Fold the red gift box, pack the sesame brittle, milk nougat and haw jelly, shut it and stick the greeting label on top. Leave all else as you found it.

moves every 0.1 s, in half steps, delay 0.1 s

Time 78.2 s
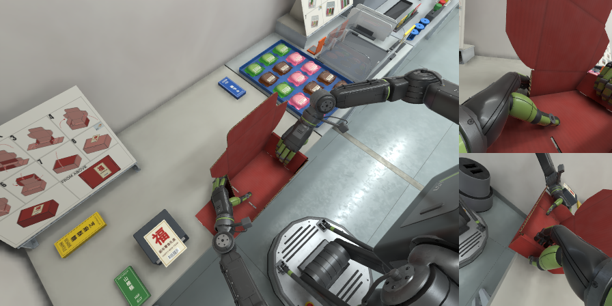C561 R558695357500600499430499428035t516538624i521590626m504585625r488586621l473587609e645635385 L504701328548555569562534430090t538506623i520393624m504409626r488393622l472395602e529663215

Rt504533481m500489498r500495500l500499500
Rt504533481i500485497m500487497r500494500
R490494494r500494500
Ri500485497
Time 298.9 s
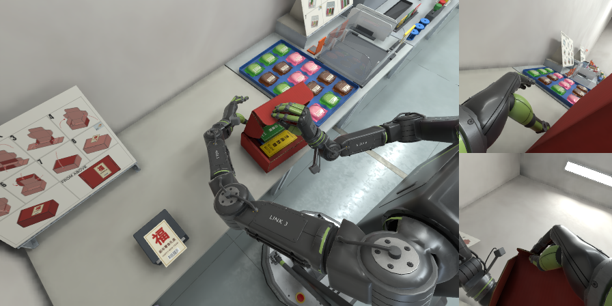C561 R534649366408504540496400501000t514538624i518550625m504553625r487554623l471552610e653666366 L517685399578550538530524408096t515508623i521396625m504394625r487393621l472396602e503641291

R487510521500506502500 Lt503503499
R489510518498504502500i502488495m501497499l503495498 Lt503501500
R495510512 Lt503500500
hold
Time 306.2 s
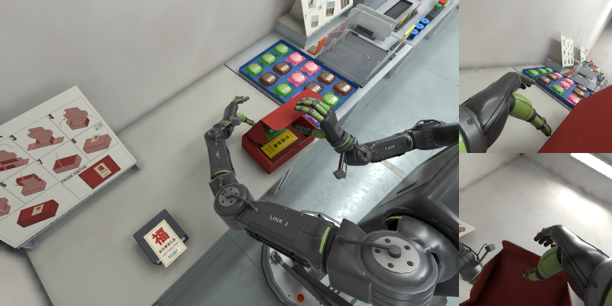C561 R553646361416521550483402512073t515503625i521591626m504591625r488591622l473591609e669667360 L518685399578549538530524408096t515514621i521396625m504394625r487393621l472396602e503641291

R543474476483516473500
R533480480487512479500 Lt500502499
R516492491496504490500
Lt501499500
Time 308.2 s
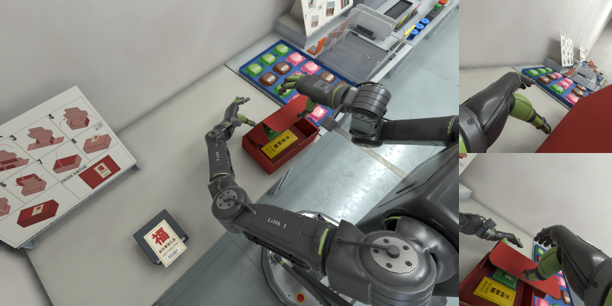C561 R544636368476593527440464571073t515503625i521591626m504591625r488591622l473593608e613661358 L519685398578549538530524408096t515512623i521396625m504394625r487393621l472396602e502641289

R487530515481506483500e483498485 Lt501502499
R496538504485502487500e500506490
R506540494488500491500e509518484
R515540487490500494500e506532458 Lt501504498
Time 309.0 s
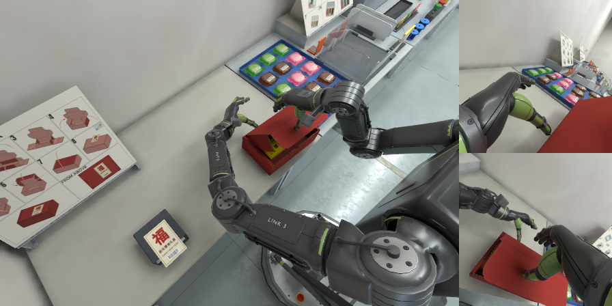C561 R545653366494600506438492578073t515502624i521591626m504591625r488591622l473593608e611664350 L519685398578549538530524408096t515513622i521396625m504394625r487393621l472396602e502641289

R504548498488500491500e523504517
R500546504488500491500e521498523
R500546504t500504500e525504517
R504544498504500502500
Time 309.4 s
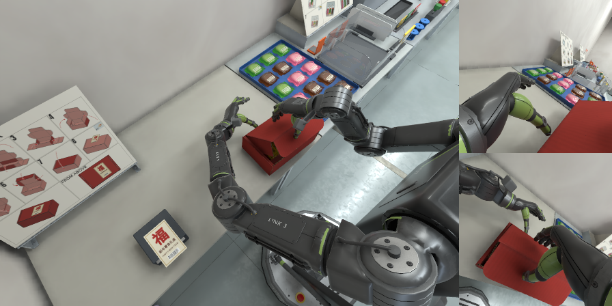C561 R545664366501600498437502578078t515498624i521591626m504591625r488591622l473593608e616666353 L519685398578549538530524408096t515513621i521396625m504394625r487393621l472396602e502641289

R506532494508500506500t499508501
R504512498t499509501
hold
Rt500510501
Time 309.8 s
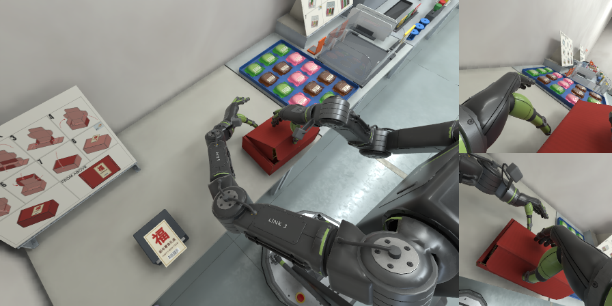C561 R546669365499600501437499578078t515498624i521591626m504591625r488591622l473593608e621668352 L519685398578549538530524408096t515513622i521396625m504394625r487393621l472396602e502641289

Rt500511501
Rt500512501
R502498502
Rt500512500
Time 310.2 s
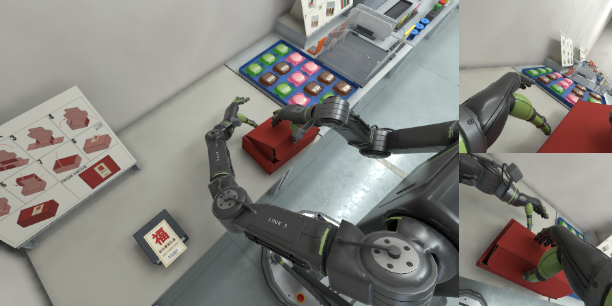C561 R546669365499600501437499578076t515500624i521591626m504591625r488591622l473593608e621668352 L518685398578549538530524408096t515513622i521396625m504394625r487393621l472396602e502641289

hold
Rt501511500
hold
hold
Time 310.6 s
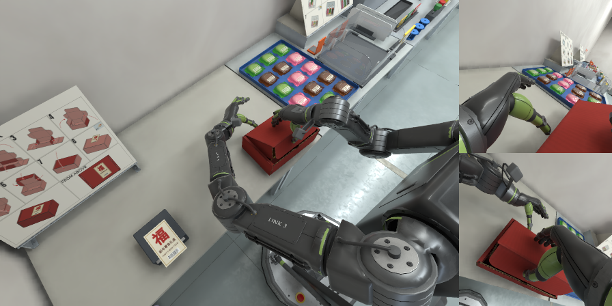C561 R546669365499600501437499578072t515503624i521591626m504591625r488591622l473593608e621668352 L518685398578549538530524408096t515512622i521396625m504394625r487393621l472396602e502641289

R500500504
R498506508t501509501
R496514510504502502500
R500520506506502504500
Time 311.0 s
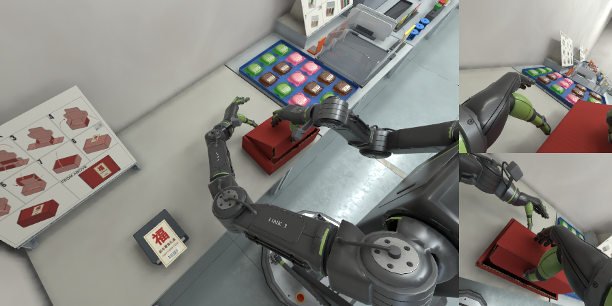C561 R546670365499600501437499578073t515503624i521591626m504591625r488591622l473593608e621669352 L518685398578549538530524408096t514512622i521396625m504394625r487393621l472396602e502641289

R504524500508500506500 Lt502504498
R506526494510500508500
R506524492512500511500 Lt503505498
R504514496t502511501
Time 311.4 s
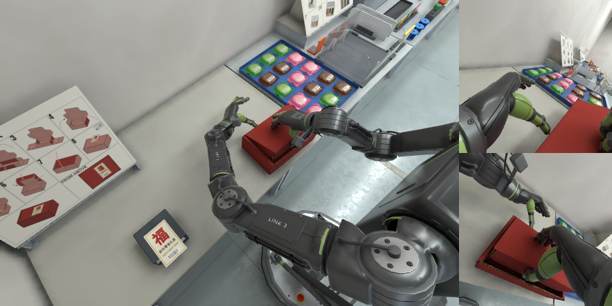C561 R546676365495600506438492578074t514502624i521591626m504591625r488591622l473593608e626671351 L518685398578550538530524408096t514511622i521396625m504394625r487393621l472396602e502641290

R502504500t502511501
hold
Lt504505498
R500500500t501507501r500496500l500497501
R500498490492500494500t501509500i500497500m500498500r500495500l500496501
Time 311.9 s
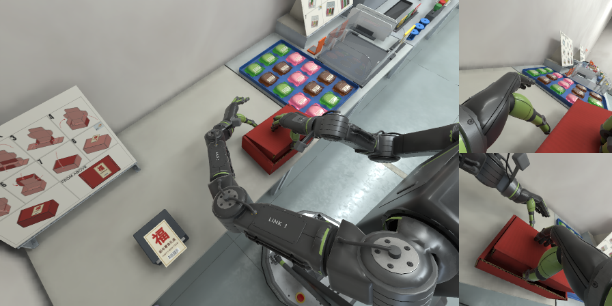C561 R546677364493599508438489577074t514503625i521591626m504591625r488591622l473592608e629672350 L518685398578550538530524408096t514511622i521396625m504394625r487393621l472396602e502641290

R501496480486498489500t501514500i500494500m500496500
R505502476486496489500t502523499i500489500m500492500 Lt504505499
R509514476t502527498i500486500m501490500
R513524479496498498500t501522499i500488501
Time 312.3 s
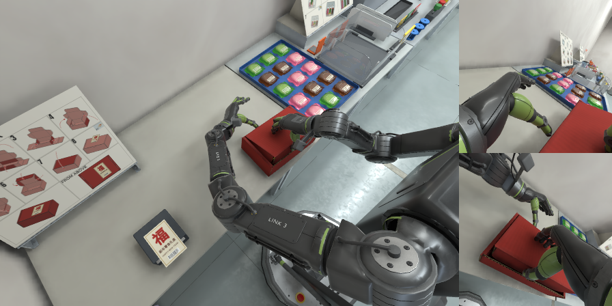C561 R547677361498600503437497577072t515506625i520592625m503595624r488587622l473588609e626672349 L519685398578549538530524408096t517515621i521396625m504394625r487393621l472396602e502641289

R515532481500498500500t500514499i500489501m501490501r500498500l500499500 Lt499499501
R513538483504498502500t500508500i500491501m501490501 Lt497497502
R511538486506500504500t500503500i500492501m501490501 Lt497496502
R506528490t500504500i501493501
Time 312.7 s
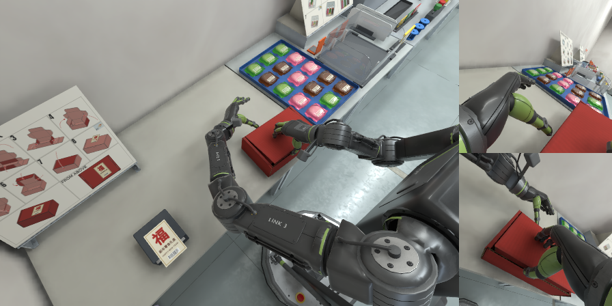C561 R549681358493599509436489576071t515508625i520592626m504596625r488585622l473587609e632674347 L519685398578549538530524408096t516514622i521396625m504394625r487393621l472396602e502641289

R502514498498500498500t500503500i501499500m500496500
Rt500505500i501498500m500497500r500499500l499499500
Rt500503500i501499500l500498500
Rt500501500
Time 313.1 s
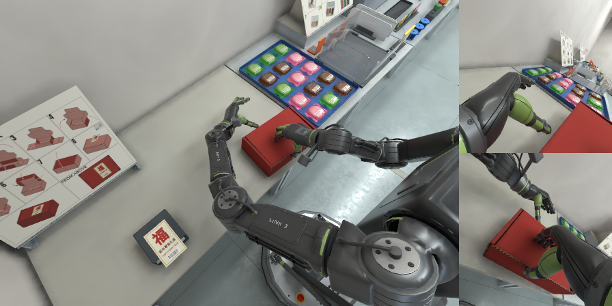C561 R549683358492599509437488577065t515508625i520587626m504589625r488585622l473587609e635675346 L519685398578549538530524408096t515512623i521396625m504394625r487393621l472396602e502641289

Ri501500500r500499500l500499500
Rt500500499i501501500m500498501
hold
Rt500499500
Rt500501500i500500499m500497500r500498500l500498500
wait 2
Rm500498501
Ri500500501
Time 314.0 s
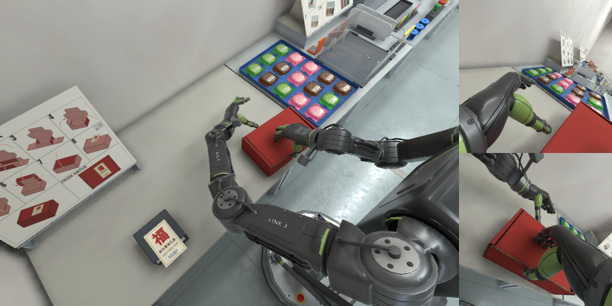C561 R549683358492599509437488576066t515506624i521587625m504588625r488582622l473583609e635675346 L519685398578549538530524408096t515512623i521396625m504394625r487393621l472396602e502641289

hold
Rt500501500
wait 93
L500494500t500498500i500501500m500502500r500502500l500501500
L492470502t500484501i500512500m500513500r500513500l500509505
R502506500 L480444499t500484501i500511500l500508504
R498506504 L463434488t500486500i500509499m500512500r500512500
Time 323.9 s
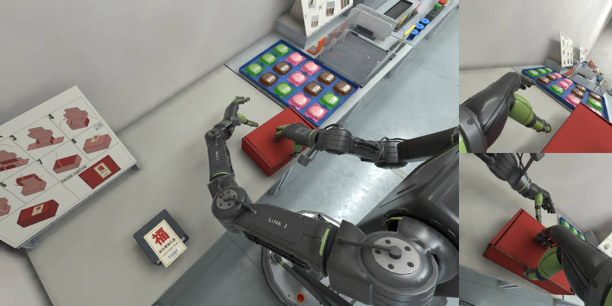C561 R549683358492599509437488576066t515506624i521587626m504588625r488582622l473583609e635675346 L518682398578549538530524408093t515507624i521400626m504398625r487398621l472398604e501640289

R493506512 L449438474498498500500t500487500i500510499m500512500r500513500l501511503
R489506516 L436448457498496500500t500485500i500513500m500512500r500513500l500513502
R489508516e491494514 L427458442500496502500t500485500i500513500m500512500r500512500l500512501
R489506516 L429466429500492504500t500489500i500512500m500512500r500512500l500507499
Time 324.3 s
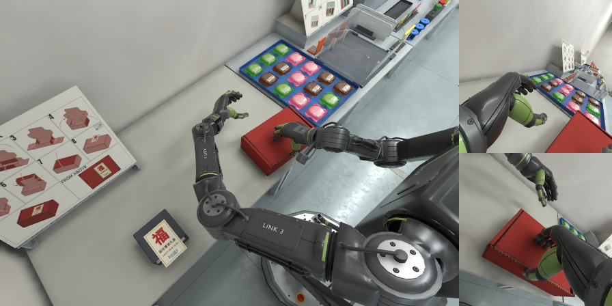C561 R547683360492599509436488576066t515505624i521585626m504586625r488582622l473583609e634675346 L507669392577550539532523408057t515487624i521416625m504415625r487416621l473414610e493631282

R491504516 L440472419500488508500t500498500i500510500m500511500r500511500l500508499
R500484506 L458480408501486516500t500499500i501505500m500505500r500505500l500503500
R510462496 L473488399501482522500t500498500i501503500m500504500r500503500l500504500
R516444499500498502500t500498500i500504499m500504500r500509500l500506500 L483494391501480524500t500501500i500499500m499500500l500503500
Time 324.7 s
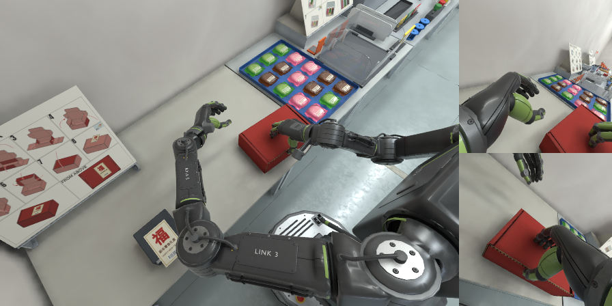C561 R546682362493599509436489576066t515505624i521586626m504586625r488582622l473583609e632674349 L493664375570555546538526411035t515479624i521429625m504428625r487428621l473425609e486625262

R526446509502496502500l500509499 L489496391503480524500t500496500i500503500m500502500
R542460540504492504500i500503500m500504500e530490539 L491496393503480526500t500499500i500501500m500501500
R553476565504490504500l500503499e563484557 L491498399503480524500t500493499i500503500m500502500
R545486560504492504500e560486545 L494498426501484518500t499500500i500499500m500501500
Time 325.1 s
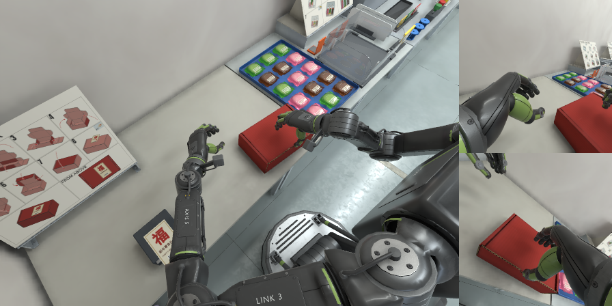C561 R551672365491599510434486574072t515504624i521590625m504590625r488590622l473592608e633672353 L488664352549566557546535419031t515476624i521431625m504430625r487429621l473428609e486619235

R530490541502494504500 L496500450501490512500t500501500
R523494529502494502500 L496500462502494508500
R521494527502494502500 L494500462502492508500m500499500
R523494527502496502500 L498498462502492508500
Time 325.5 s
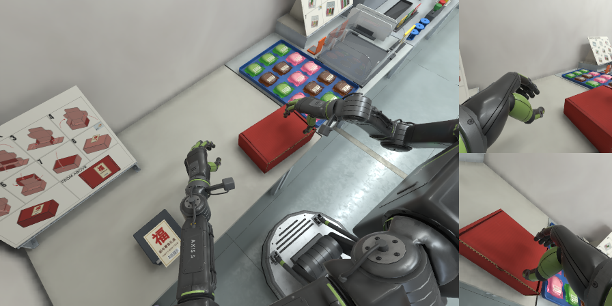C561 R558670376488599511430483570073t515503624i521591626m504591625r488591622l473592608e644670360 L486664339536570562549542424031t515476624i521430625m504431625r487429621l473428609e491618220

R523492527502496502500 L500500462500494508500
R523492527502496504500 L498498464500492508500
R523494527502496502500 L498498466502492508500
R521494525502496502500 L498500466502494508500
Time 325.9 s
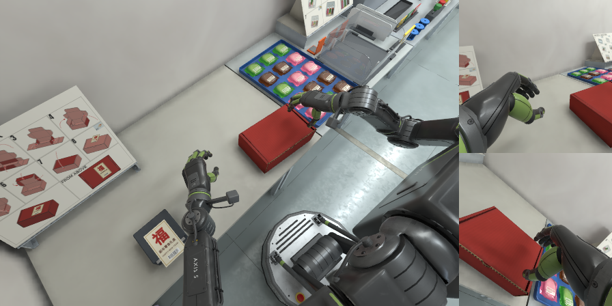C561 R562669382485598512428481567073t515503624i521591626m504591625r488591622l473592608e651668363 L484664331528572564551545427032t515476624i521430625m504430625r487429621l473428609e496618212

R519494525502496502500 L496500464502494508500
R521494525502496502500 L498498464500492508500
R523494527502496504500 L498498464500492508500
R528492537504494504500 L496498452501490512500
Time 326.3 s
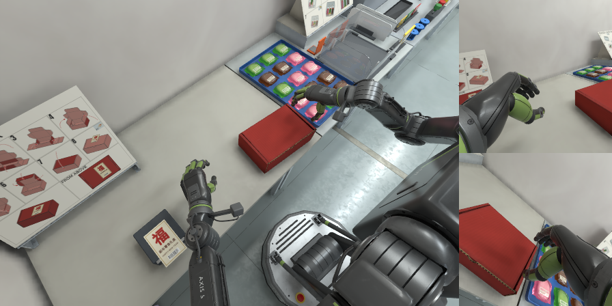C561 R566668387484598513426479565073t515503624i521591626m504591625r488591622l473592608e657666365 L483664323520573565552549430032t515476624i521430625m504430625r487429621l473428609e502620205

R536490546504492504500 L493498438501488516500
R540488550504492504500 L493498432501486516500
R547488560504490506500 L492500420501482520500
R555488573506488506500 L489500403501480524500
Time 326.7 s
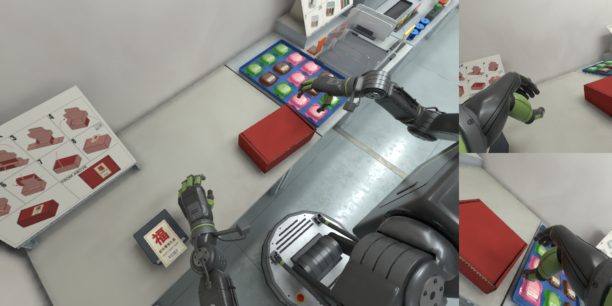C561 R573666397480597515424476560073t515503624i521591626m504591625r488591622l473592608e668662367 L481664311507574567552555435032t515476624i521430625m504430625r487429621l473428609e513623194

R560484581506488506500 L489500393501478526500
R558484579506488506500 L489502395503478526500
R539488556504492506500e550460508 L489504397503478526500
R515494523 L487504397501478526500
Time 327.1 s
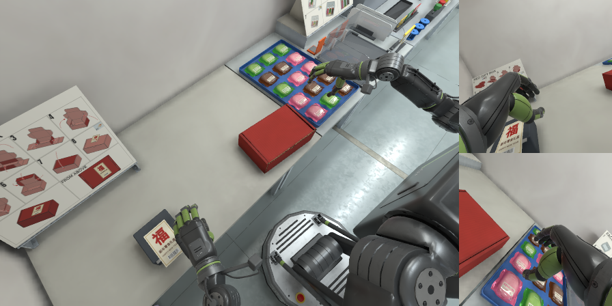C561 R585663413475595516420470551073t515503624i521591626m504591625r488591622l473592608e684652370 L477665289482571568550566444032t515476624i521430625m504430625r487429621l473428609e539630183

R502498504 L485504395501478526500
L485504397503478524500
L485504399503478524500
L487504401501480524500
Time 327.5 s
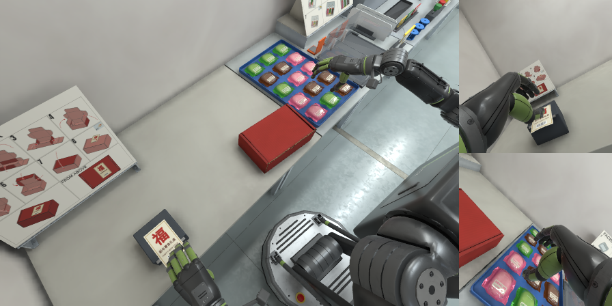C561 R587662416473595516420468550073t515503624i521591626m504591625r488591622l473592608e686650371 L472665266457564564545576454032t515476624i521430625m504430625r487429621l473428609e564639184

L491504434501486516500
L495502476
hold
L498500504500500500500
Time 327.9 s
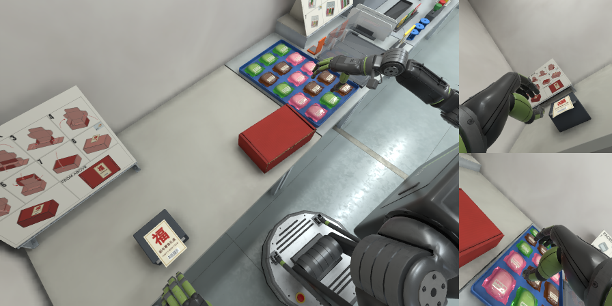C561 R587662416473595516420468550073t515503624i521591626m504591625r488591622l473592608e686650371 L470666251443557559540582459032t515476624i521430625m504430625r487429621l473428609e574645189

hold
hold
hold
hold
R498500502 L498498504
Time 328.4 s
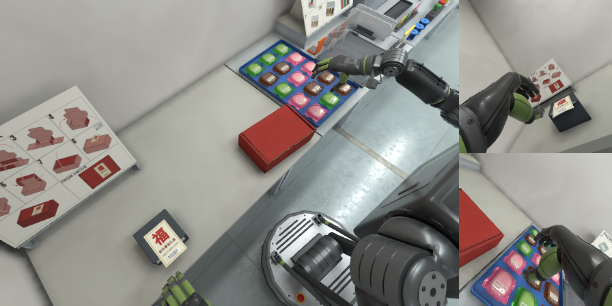C561 R587662416473595516420469550073t515503624i521591626m504591625r488591622l473592608e686650371 L470666251443557559540582459032t515476624i521430625m504430625r487429621l473428609e574645189

hold
R498500502 L498500504
L498500502
hold
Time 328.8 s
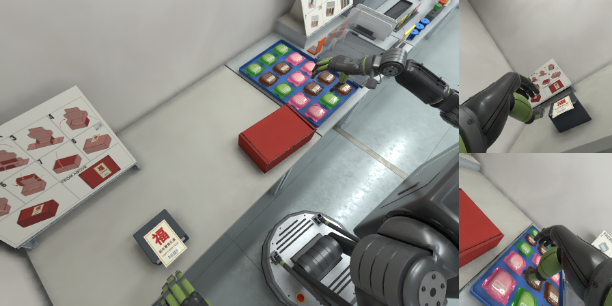C561 R587662416473595516420469550073t515503624i521591626m504591625r488591622l473592608e686650371 L469666252443557559540582459032t515476624i521430625m504430625r487429621l473428609e574645189

L500510504502500504500
L501544520510500510500
L500574536515500515500
L494578544515500515500
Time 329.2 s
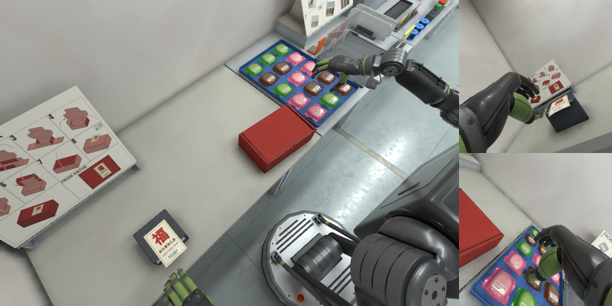C561 R587662416473595516420468550073t515503624i521591626m504591625r488591622l473592608e686650371 L469672254440551562536586463032t515476624i521430625m504430625r487429621l473428609e575651193

L486566541511500513500
L478544537506500506500
R500500500 L473524531
L475514527e473518521
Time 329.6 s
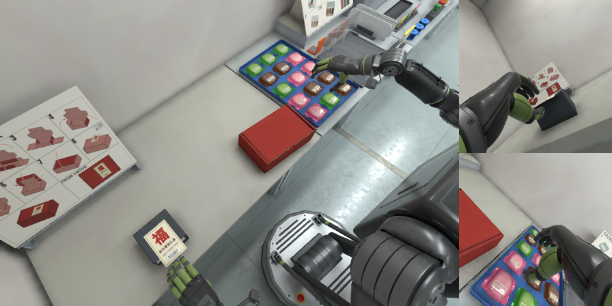C561 R587662416473595516420469550073t515503624i521591626m504591625r488591622l473592608e686650371 L466684263437542565529591470032t515476624i521430625m504430625r487429621l473428609e572665208

L477508521
L479506519
L483504517
L492502510
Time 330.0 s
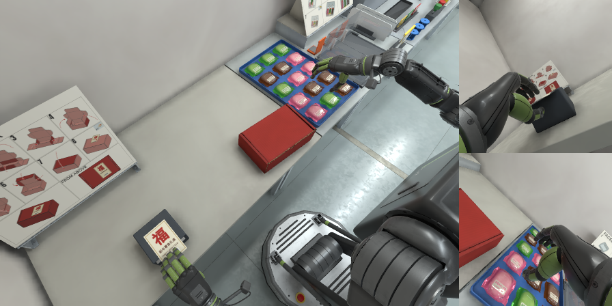C561 R587663416473595516420469550073t515503624i521591626m504591625r488591622l473592608e686650371 L461686268437542565529591469032t515476624i521430625m504430625r487429621l473428609e566669212

hold
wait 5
L500500498
hold
hold
